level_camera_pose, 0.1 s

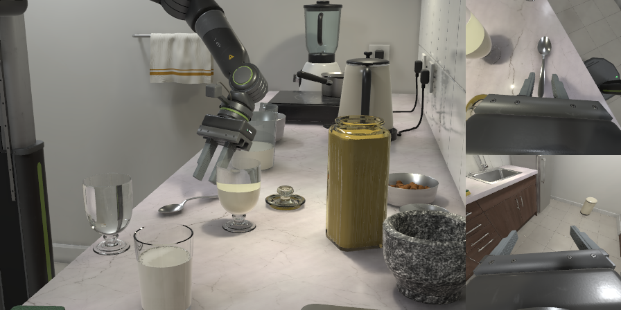R -1021 183 951, 25 38 -89, -94 -11 -31, 110. L -54 331 1129, -41 81 -43, -72 0 69, 34. Camera 382, 0 25 97, 100 1 0
R245546488525538411406489469110 L486583532459581457428500569034

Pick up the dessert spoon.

L486585532459581457428500569034
